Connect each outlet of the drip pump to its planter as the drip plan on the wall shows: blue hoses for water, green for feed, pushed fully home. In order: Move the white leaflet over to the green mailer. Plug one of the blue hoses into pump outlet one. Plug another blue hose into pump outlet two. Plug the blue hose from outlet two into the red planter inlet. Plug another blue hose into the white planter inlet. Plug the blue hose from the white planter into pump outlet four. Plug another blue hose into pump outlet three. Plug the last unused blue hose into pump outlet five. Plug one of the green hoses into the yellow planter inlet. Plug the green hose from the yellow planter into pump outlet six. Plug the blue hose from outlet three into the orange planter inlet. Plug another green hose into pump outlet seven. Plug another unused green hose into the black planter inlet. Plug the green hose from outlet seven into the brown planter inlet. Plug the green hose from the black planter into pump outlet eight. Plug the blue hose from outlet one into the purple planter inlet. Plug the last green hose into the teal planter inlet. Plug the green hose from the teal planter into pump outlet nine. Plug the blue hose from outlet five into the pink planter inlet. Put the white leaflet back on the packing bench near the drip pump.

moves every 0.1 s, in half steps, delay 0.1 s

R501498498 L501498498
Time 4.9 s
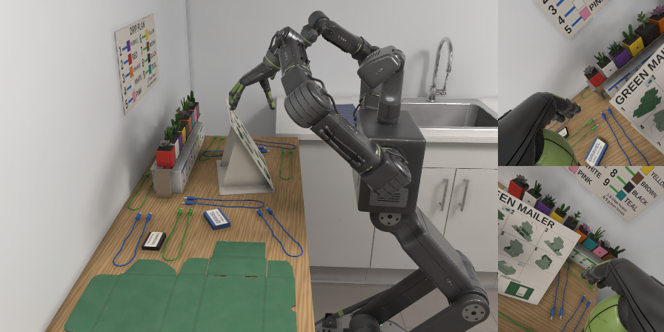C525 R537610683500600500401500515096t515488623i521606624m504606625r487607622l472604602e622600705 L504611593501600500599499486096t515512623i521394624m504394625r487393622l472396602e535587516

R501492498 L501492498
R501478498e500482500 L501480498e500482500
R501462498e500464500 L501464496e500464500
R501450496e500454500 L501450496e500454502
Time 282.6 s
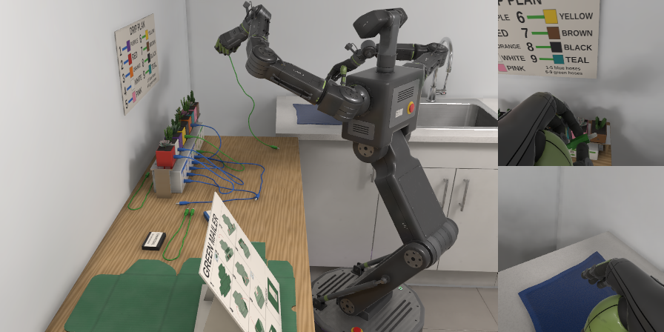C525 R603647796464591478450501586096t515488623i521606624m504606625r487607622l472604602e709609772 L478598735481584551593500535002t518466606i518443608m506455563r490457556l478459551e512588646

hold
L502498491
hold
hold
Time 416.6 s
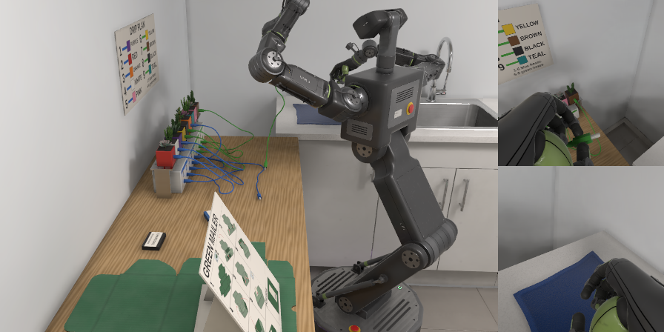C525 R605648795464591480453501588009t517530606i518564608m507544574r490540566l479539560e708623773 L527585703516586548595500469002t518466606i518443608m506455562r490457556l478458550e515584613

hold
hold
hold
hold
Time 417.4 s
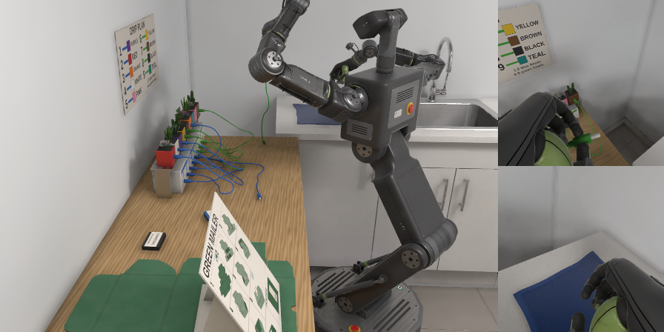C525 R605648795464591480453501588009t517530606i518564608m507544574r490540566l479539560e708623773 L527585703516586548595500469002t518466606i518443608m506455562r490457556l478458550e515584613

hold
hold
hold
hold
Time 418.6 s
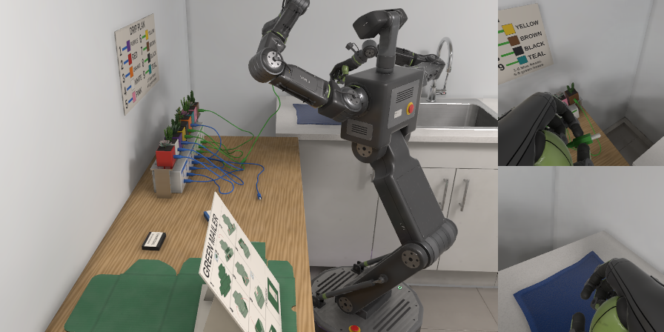C525 R605648795464591480453501588009t517530606i518564608m507544574r490540566l479539560e708623773 L527585703516586548595500469003t518467607i519444607m506455562r490457556l478458550e515584613

hold
hold
L523500530498502500500
L545500559496502501500
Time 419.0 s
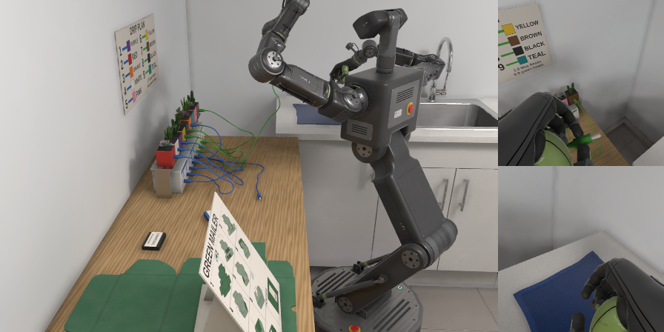C525 R605647795464591480453501588009t517530606i518564608m507544574r490540566l479539560e708623773 L528585703516586548595499469003t518467607i519444607m506455562r490457556l478458550e515583616

L556506573495502503500
L556512573495502503500
L555522567494502501500e520466569
L553530562496502501500e522470567
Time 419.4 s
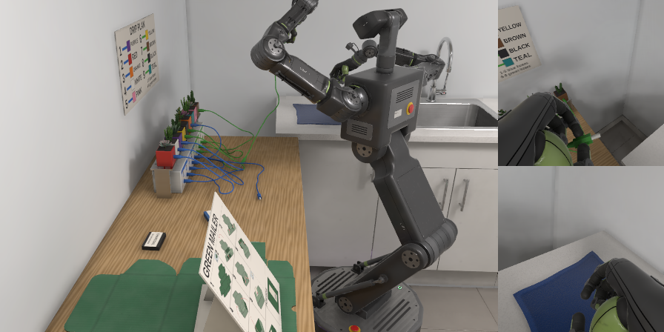C525 R605648795464591480453501588009t517530606i518564608m507544574r490540566l479539560e708623773 L540588719515589543594500467003t518467607i519444607m506455562r490457556l478458550e518574632

L554534557497500503500t501494497e522476569
L549536552497500503500i501504497e522482567
L530522532
L510506508500500500500
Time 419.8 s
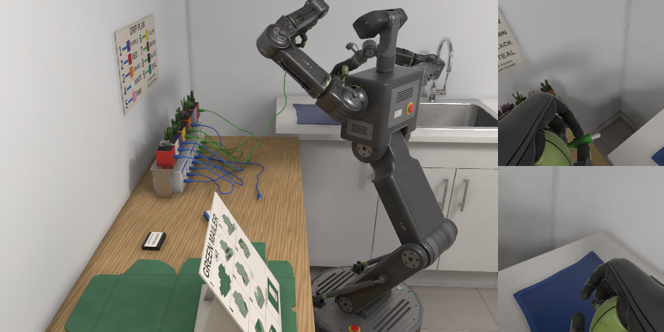C525 R605648795464591480453501588009t517530606i518564608m507544574r490540566l479539560e708623773 L550595732514591540594500467002t519467607i519444607m506455562r490457556l478458550e522570645

hold
hold
hold
hold
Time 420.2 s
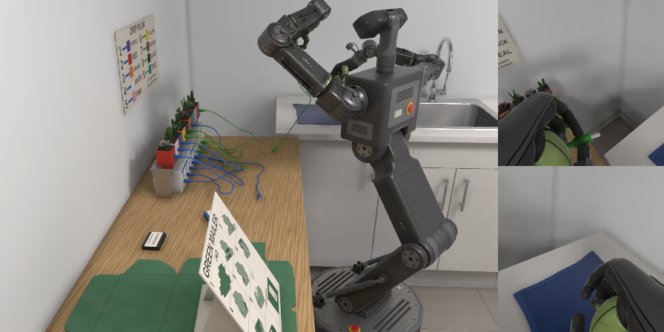C525 R605647795464591480453501588009t517530606i518564608m507544574r490540566l479539560e708623773 L550596732514590540594500467002t519467607i519443607m506455562r490457556l478458550e522570644

hold
L501496498
hold
L501498494
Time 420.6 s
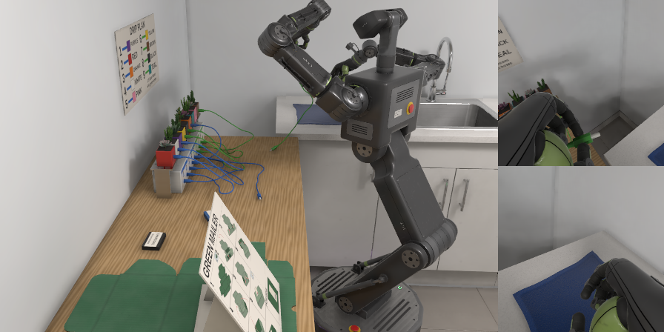C525 R605648795464591480453501588009t517530606i518564608m507544574r490540566l479539560e708623773 L551595732514591540594500467002t519467607i519443607m506455562r490457556l478458550e522570645

hold
hold
hold
hold
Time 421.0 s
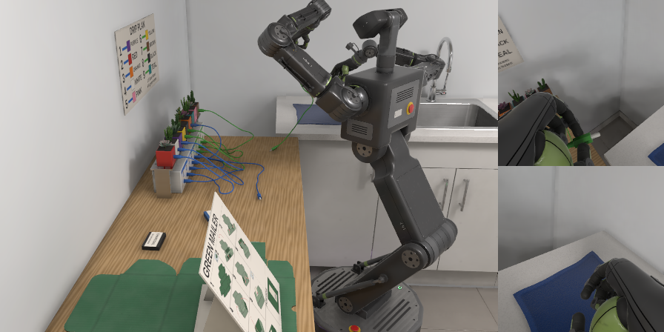C525 R605648795464591480453501588009t517530606i518564608m507544574r490540566l479539560e708623773 L551595732514590540594500467002t519467607i519443607m506455562r490457556l478458550e522570645

hold
hold
hold
hold
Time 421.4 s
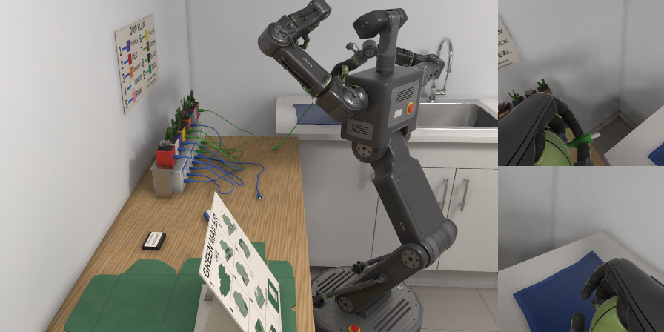C525 R605648795464591480453501588009t517530606i518564608m507544574r490540566l479539560e708623773 L551596732514590540594500467002t519467607i519443607m506455562r490457556l478458550e522570645

hold
hold
L458502512500492500500
L416510526500484500500
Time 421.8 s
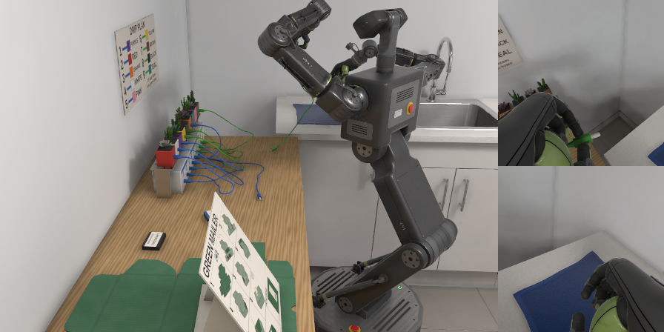C525 R605647795464591480453501588009t517530606i518564608m507544574r490540566l479539560e708623773 L548596733513591540595500469002t519467607i519444607m506455562r490457556l478458550e522571645

L396516530500480500500
L395518524500478500500t500493497i501505498e487520505
L398526511500474500500t500492496i501506497e487518499
L403534498502470500500t500491496i501507497
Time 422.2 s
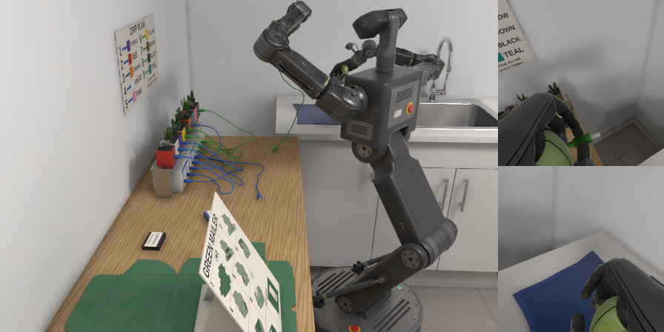C525 R605648795464591480453501588009t517530606i518564608m507544574r490540566l479539560e708623773 L525601739507591541599499485002t519466607i519443607m506455562r490457556l478458550e518576646

L406540485502468501500t500490495i501508496
L410548476500464502500t500492496i501507496
L415554468500462500500t500495498i501504498
R500498498 L420560463500462500500e485522487
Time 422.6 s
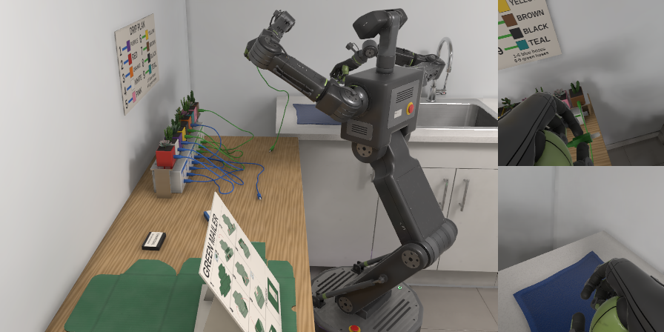C525 R605647795464591480453501588009t517530606i518564608m507544574r490540566l479539560e708623773 L505611735496591542599499511002t518466607i519443607m506455562r490457556l478458550e514582644

L430564455500460502500
L441570450500458502500i501505497
L452576445500458500500i501505498
L460580442500458500500
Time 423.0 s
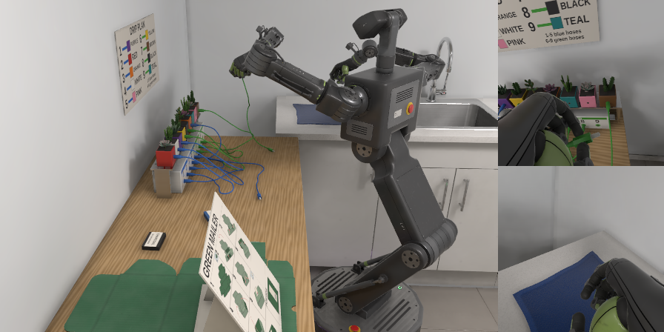C525 R605648795464591480453501588009t517530606i518564608m507544574r490540566l479539560e708623773 L491627725483591539591500541002t518466607i519443607m506455562r490457556l478458550e510588641

L464582441500458500500e486530491
L466582442501458498500e486530493
L463582447505454497500e485536497
L458578452509452494500e485540499
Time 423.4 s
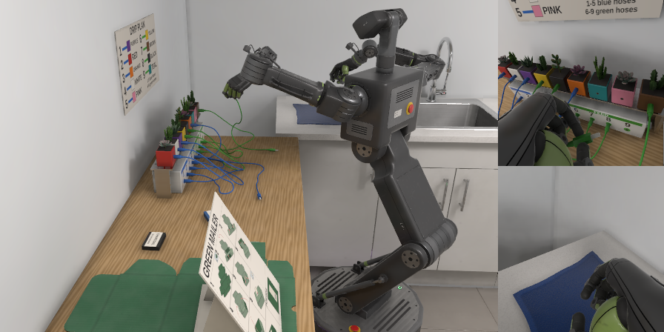C525 R605647795464591480453501588009t517530606i518564608m507544574r490540566l479539560e708623773 L482645713472590533573498568002t518466607i519443608m506455562r490457556l478458550e507595639

L454570461512452491500e488538503
L452560470514452489500
L448550479516454488500
L443542486514458491500t501494497
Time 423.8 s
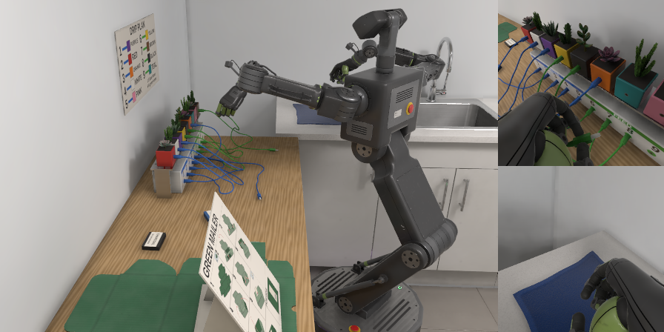C525 R605648795464591480453501588009t517530606i518564608m507544574r490540566l479539560e708623773 L471659707467589531544485589002t518466607i519443608m506455562r490457556l478458550e505603640

L439528494509466496500t501493496i501506496
L440514499504474499500t501492496i501507496
L465504500502486500500t501491495i501508495
L489500498t501490495i501509495
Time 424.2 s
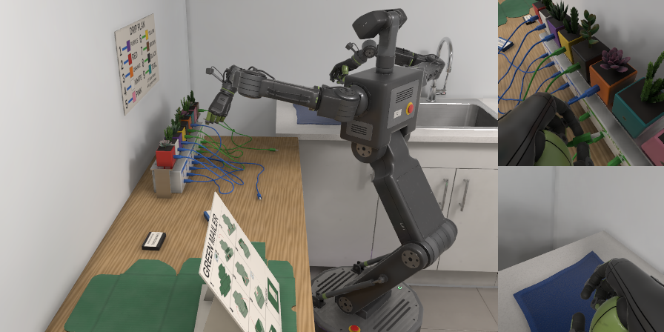C525 R605648795464591480453501588009t517530606i518564608m507544574r490540566l479539560e708623773 L460664706464589528525480595002t519466606i519443607m506455562r490457556l478458550e504607645

Lt501491496i501508496
Lt500495498i501505498
L500498498500498500500t500496498i501504498
L486498503501488494500
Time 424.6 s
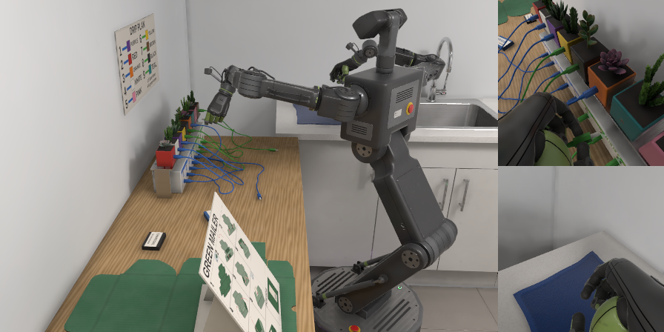C525 R605647795464591480453501588009t517530606i518564608m507544574r490540566l479539560e708623773 L459664706463589528524480595002t519466606i519443607m506455562r490457556l478458550e504608645

L473498508499476486500
L466498512498472482500
L467498510498474484500t500494497i500505498
L478500503500484492500t501493497i501506497
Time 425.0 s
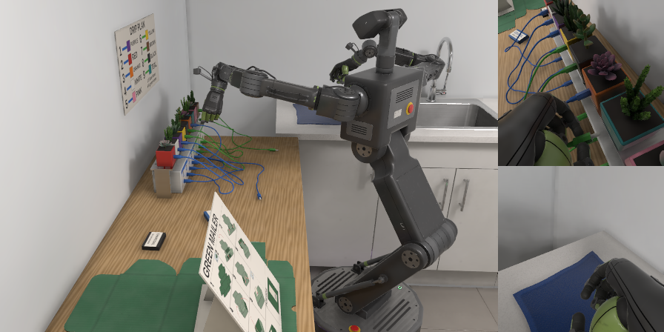C525 R605648795464591480453501588009t517530606i518564608m507544574r490540566l479539560e708623773 L453664708470593521504480598002t519466606i519443607m506455562r490457556l478458550e507610659

L487498499501494498500t500492496i501507496
L493490497t500493497i501506497
L498486499t500495498i501505498
L500496498
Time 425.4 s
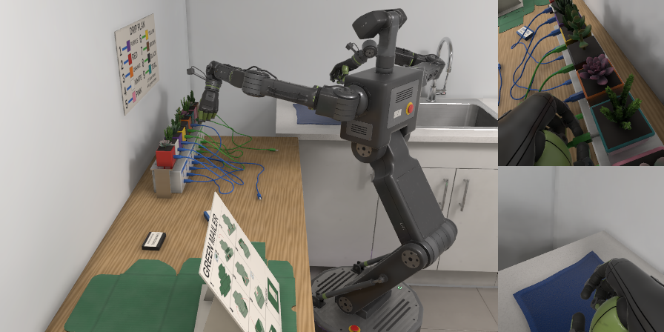C525 R605647795464591480453501588009t517530606i518564608m507544574r490540566l479539560e708623773 L451663709470593520501479598002t519466606i519443607m506455562r490457556l478458550e508611661

L499508496
L495506495500498500500
L493496497
hold
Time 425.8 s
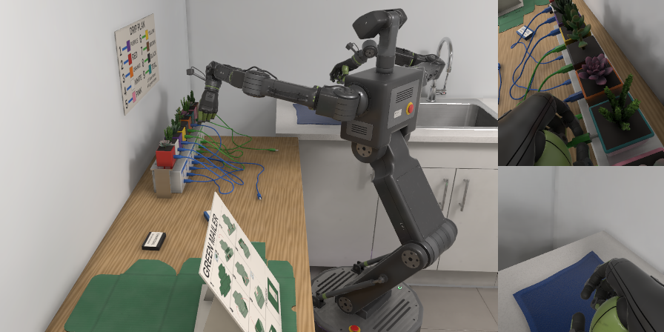C525 R605648795464591480453501588009t517530606i518564608m507544574r490540566l479539560e708623773 L451664709470593520500479598002t518466606i519443608m506455562r490457556l478458550e508611662

Lt502494497i501507497
Lt502492496i501508496
Lt502491496
L499498496t502490495i502510494
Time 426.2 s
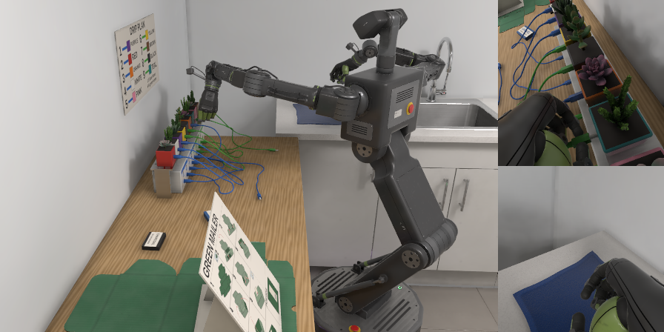C525 R605648795464591480453501588009t517530606i518564608m507544574r490540566l479539560e708623773 L451664709470593520500479598001t518465606i518443608m506455562r490457556l478458550e508611663

L507498496
L518498496t502489495i502511494
L515498494500502500500t502491496i502509496e497490488
L507496494t501494497i501506497
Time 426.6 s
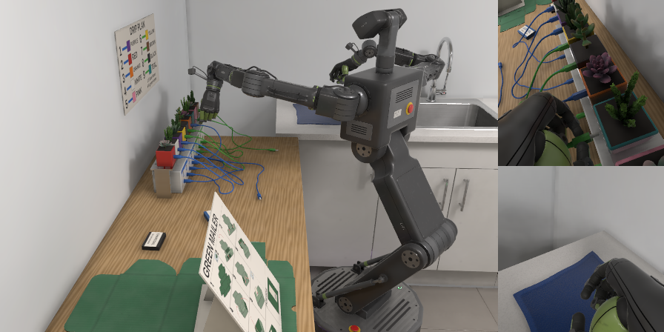C525 R605648795464591480453501588009t517530606i518564608m507544574r490540566l479539560e708623773 L453664709470593520501479598001t519465606i519444607m506455562r490457556l478458550e508610660

Lt501495498i501505498
Lt500495498
hold
L501498498500500502500i501505497
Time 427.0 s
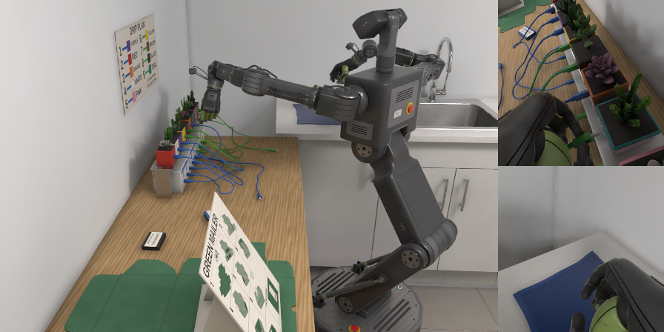C525 R605648795464591480453501588009t517530606i518564608m507544574r490540566l479539560e708623773 L453663709470593520501479598002t519466607i519443608m506455562r490457556l478458550e508610660

L500496500502506508500
L496494499501510514500
L493494497500508510500
L491496498
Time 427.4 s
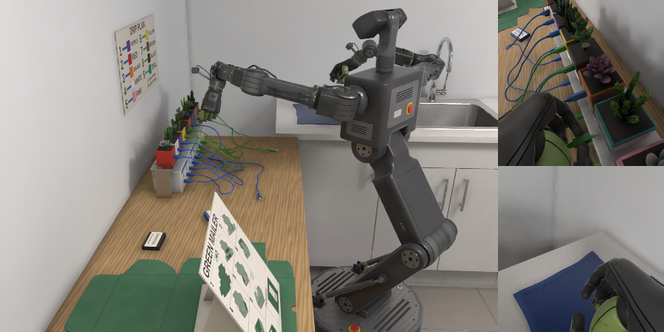C525 R605648795464591480453501588009t517530606i518564608m507544574r490540566l479539560e708623773 L452663709465591522507479598002t519466607i519443608m506455562r490457556l478458550e507609657

L493504496500500502500
L497510495
L497500497
L498486500
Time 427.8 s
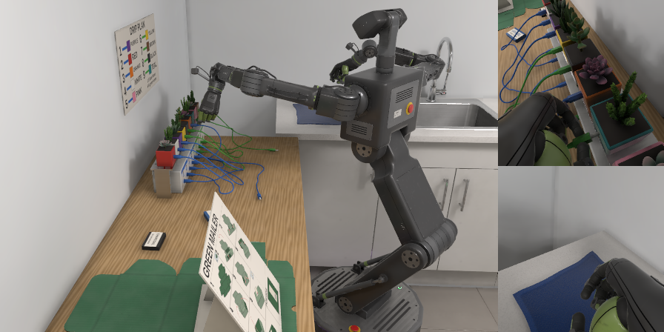C525 R605648795464591480453501588009t517530606i518564608m507544574r490540566l479539560e708623773 L451664709464591522507479598002t518466607i519443608m506455562r490457556l478458550e507610657

L498490500
L495500497500498500500t501494497i501506496
Lt501492497i501507496
Lt502491496i502508496
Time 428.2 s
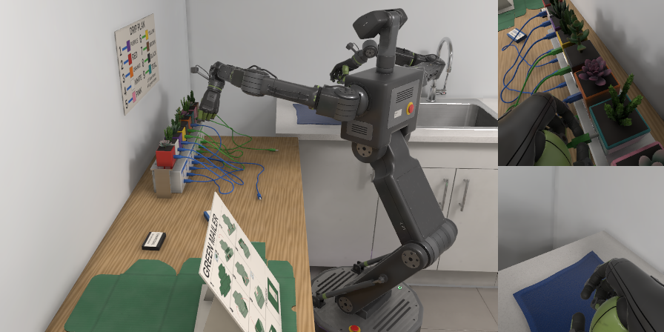C525 R605648795464591480453501588009t517530606i518564608m507544574r490540566l479539560e708623773 L450663709464591522507479598002t518466606i519443607m506455562r490457556l478458550e507610658

Lt502490495i502509495
Lt502489495i502510495
L497500497i502511494
L507500496
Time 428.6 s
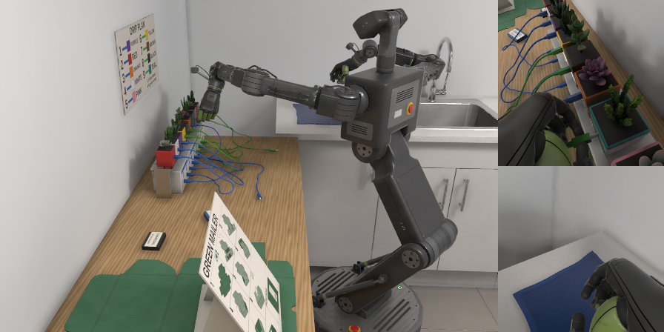C525 R605648795464591480453501588009t517530606i518564608m507544574r490540566l479539560e708623773 L451663709464591522507479598001t518465606i521443608m506455562r490457556l478458550e507610658

L518500496
L515498494t502490495i495509494
L507496496500502500500t503494497i493505497
Lt503495497i495505497
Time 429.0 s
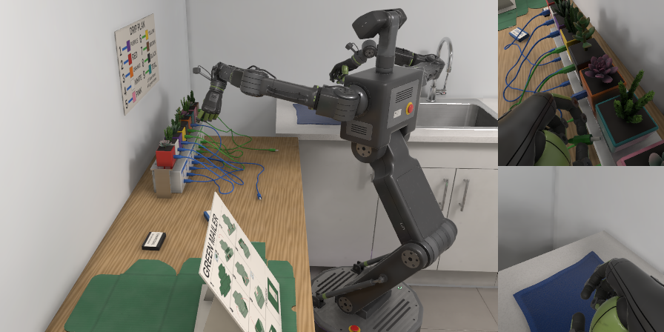C525 R605648795464591480453501588009t517530606i518564608m507544574r490540566l479539560e708623773 L453663709464591522507479598001t518465607i520444608m506455562r490457556l478458550e506609656

Li500505497
hold
Li501504498
L499502496500502492500
